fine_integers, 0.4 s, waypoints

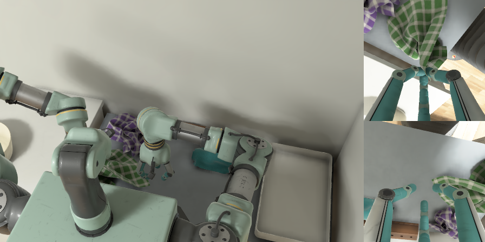R 420 14 65, -1 0 -100, 35 94 0, 40, tips 0 -28 147, 24 14 147, -24 14 147. L 368 219 115, 0 0 -100, -49 -87 0, 0, tips 0 9 144, 7 -1 142, -3 -3 141. Camera -302 -239 1205, 63 15 -76, 24 -97 0
41953,1351,6506,-5572,-30805,-21,3953,0,-2778,14709,2408,1388,14663,-2414,1364,14656,36799,21914,11499,30367,-8016,-24,0,0,945,14361,659,-61,14219,-318,-330,14141

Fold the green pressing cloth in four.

41358,3805,4506,-2923,-31224,-19,3752,0,-2772,14712,2308,1288,14663,-2465,1398,14663,36888,21921,11460,30366,-8015,-25,1638,0,-952,13131,-1631,956,12452,1723,1062,12361
